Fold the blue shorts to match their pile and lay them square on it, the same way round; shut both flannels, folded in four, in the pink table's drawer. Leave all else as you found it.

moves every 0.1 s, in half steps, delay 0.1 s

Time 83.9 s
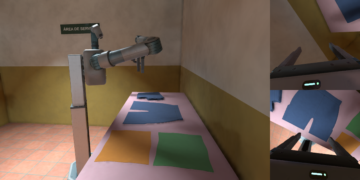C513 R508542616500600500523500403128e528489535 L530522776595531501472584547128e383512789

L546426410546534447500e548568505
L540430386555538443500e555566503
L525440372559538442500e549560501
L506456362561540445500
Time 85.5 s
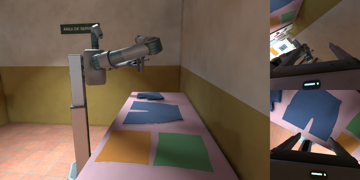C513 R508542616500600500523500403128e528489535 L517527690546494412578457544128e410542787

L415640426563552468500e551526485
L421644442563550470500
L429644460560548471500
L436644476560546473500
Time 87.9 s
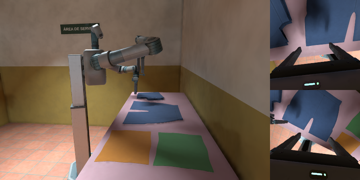C513 R508542616500600500523500403128e528489535 L497609701497600492495492400128e447550774

L509494513511506496500
L506496508507504498500
L501498502504502499500
L500498500
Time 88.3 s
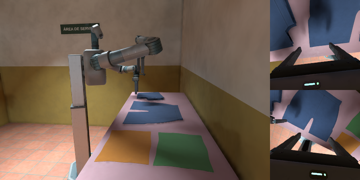C513 R508542616500600500523500403128e528489535 L499608704500600499491499400128e450549773

hold
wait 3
L497496497
hold
hold
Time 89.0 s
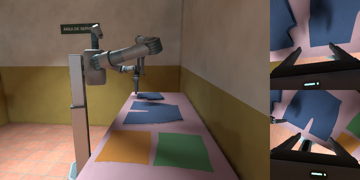C513 R508542616500600500523500403128e528489535 L499608704500600500490500400128e450549773

hold
R516506504500502498497 L498500500500500500497
R536514513501504496491 L498502500500500500491
R562528523502506492500 L498504500
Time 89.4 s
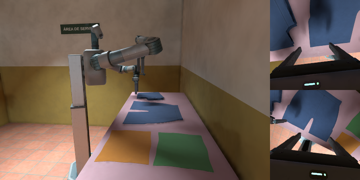C513 R509542616500600500523500403125e528489535 L499608704500600500490500400125e450549773

R581536530502508490494e512528519 L498506500500500500494
R592544535501510488500e514530520 L498506500
R596546537501510488494e514530526 L498508500500500500494
R594550539501510488500e515534530 L499508498
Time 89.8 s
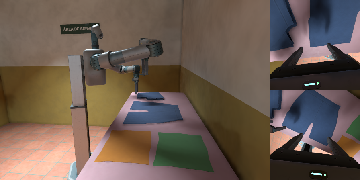C513 R521547621504600500519500402113e530493538 L499609704500600500490500400113e450550773

R593552543503510486494e514532534 L499508498500500500494
R592554545503510486500 L499508498
R590558544503510486493 L498508500500500500493
R588558546503510486500 L498508500
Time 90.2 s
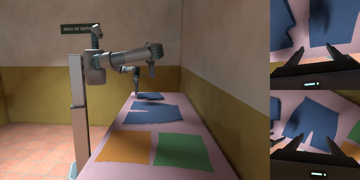C513 R536556628510600501513499401101e532498543 L499611704500600500490500400101e450550772

R585562547503510486494 L498508500500500498494
R583562549503510486500 L499508498
R578566552501510488494 L499508498500500498494
R576566553501510488500 L499508498
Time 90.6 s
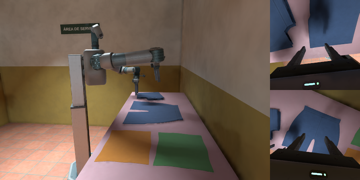C513 R551566635516599501508500400088e534505550 L499613704500600500490500400088e449551772

R572570552502510490494 L499508498500500500494
R569570554502508490500 L498510500
R567572553502508492494 L499510498500500500494
R565574555500508492500 L499510498
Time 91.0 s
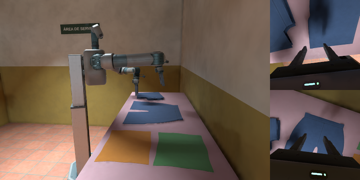C513 R563578644521598500502500400076e536511560 L499614704500600500490500400076e449552772

R561576556502508492494 L499510498500500500494
R558578557502508492500 L498510500
R556580557502508492495 L498510500500500500495
R554580556502508492500 L499508498
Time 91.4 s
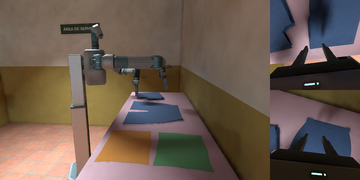C513 R574591653524597499497499400064e536519572 L499616704500600500490500400064e448553772

R550580557501508494495 L499508498500500500495
R545576554501506494500 L499508498
R539570551501506494500 L497508497
R529558540501506494500 L497506497
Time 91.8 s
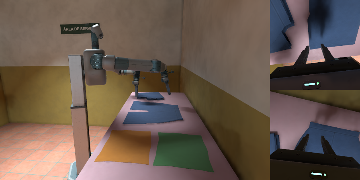C513 R583604663527596497493499400054e534527586 L499618704500600500490500400054e448554772

R521544532501504494500 L499504498
R512526519 L499502498
R506510508501500496497 L499500498500500500497
R502502500500500498497
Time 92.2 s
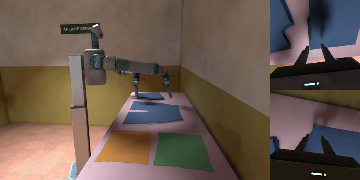C513 R587613669529596497490500400054e531532595 L499619704500600500490500400054e448554772

hold
hold
L499498498
hold
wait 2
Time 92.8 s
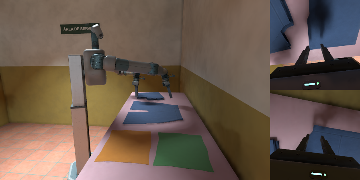C513 R587613669529596497490500400051e531532596 L499619704500600500490500400051e448554772

R497496497
R495494495
hold
hold
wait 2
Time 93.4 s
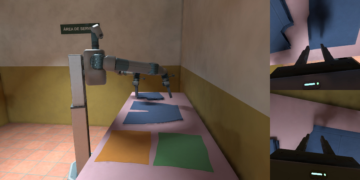C513 R587613669529596497490500400051e531532595 L499619704500600500490500400051e448554772

R499512496 L499508498
R499530496 L499520496
R498552493 L499536494
R498568493 L499548494
R498572491 L499552494
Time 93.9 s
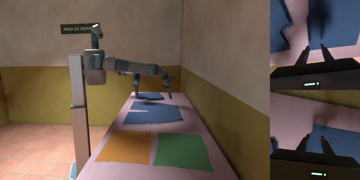C513 R587617669529596497490500400051e531534596 L499622704500600500490500400051e448556771

R498568491 L497550495
R498556493 L497540495
R497542495 L499528496
R497526495 L499516496
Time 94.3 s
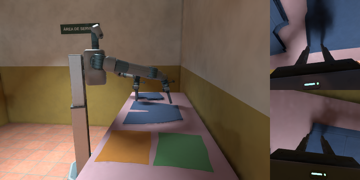C513 R587629668529596497490500400051e529541597 L499631703500600500490500400051e447560770

hold
L499502498
hold
hold
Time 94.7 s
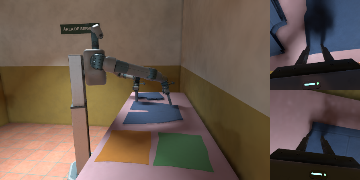C513 R587632668529596497490500400051e528543597 L499633703500600500490500400051e446561769

hold
R499498498
R499502498 L499500498
R500504498 L499504498
R500506498 L499506498
R500504498 L499506498
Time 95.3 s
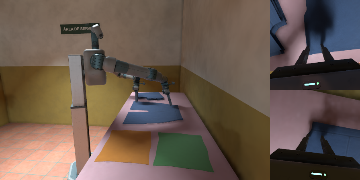C513 R587633668529596497490500400051e528543598 L499634703500600500490500400051e446561769

R500504498 L499504498
R501504496 L499504498
R501506496 L499506498
R501506496 L499506498
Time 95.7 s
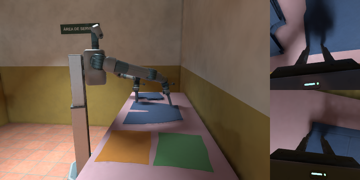C513 R588634668529596497490500400051e528544598 L499635703500600500490500400051e446561769

R500506498 L499506498
R500504498 L499504498
R499504498 L499506498
R499504498 L499506498
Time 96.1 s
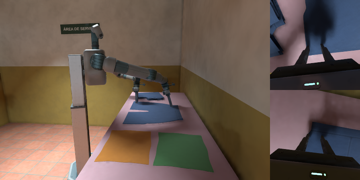C513 R588635667529596497490500400051e527545599 L499636703500600500490500400051e446562769

R499504498 L499506498
hold
R500502498
hold
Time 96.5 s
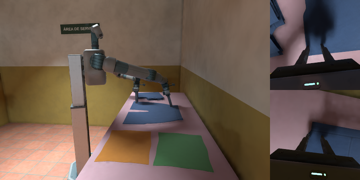C513 R588636667530595497490500400051e527545599 L499636703500600500490500400051e446562769

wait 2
L498504500
R499504498
hold
L499502498
R499504496500500500493 L499502498500500500493
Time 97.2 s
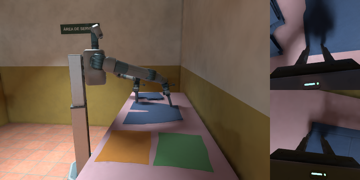C513 R588636667529596497490500400051e527545600 L499636703500600500490500400051e446562769

R499504494 L497504495
R498504489500502500496 L498504493502500500496
R499504487 L496504491
R499504487500500500494 L496502489500502500494
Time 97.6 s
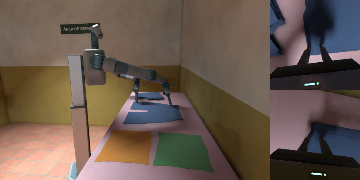C513 R588636667529596497490500401040e527545599 L499636703500600500490500400040e446562769

R499504485500500500500 L497504489
R499504487500500500495 L497504489500500500495
R497504485 L496504491
R499504485500500500495 L496504491502500500495
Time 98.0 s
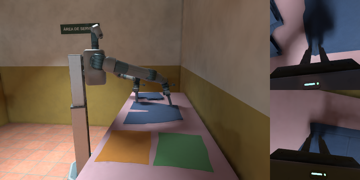C513 R588636666529596497490500400029e527545598 L499636701501600500490500401029e447563768

R499504485 L494504490
R499504485500500500494 L495504488500500502494
R499504485 L495504488
R499504485500500500495 L496504489500500502495
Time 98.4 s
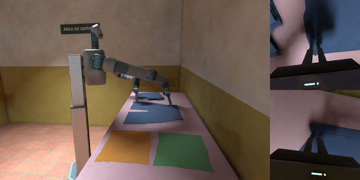C513 R588636665529596498490500400019e528545596 L499636700501600500490500401019e448563767

R499504485 L496504489
R499504485500502500495 L496504489500500500495
R499504485 L495504488
R499506485498500500495 L494504490500500500496
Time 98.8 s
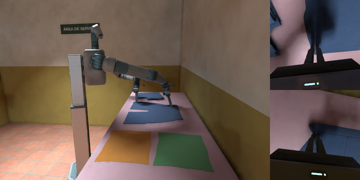C513 R588636663529596498490501401011e529545594 L499636699501600500490500401011e449564767

R499506485498500500500 L494504490
R499504487 L496504493
hold
hold
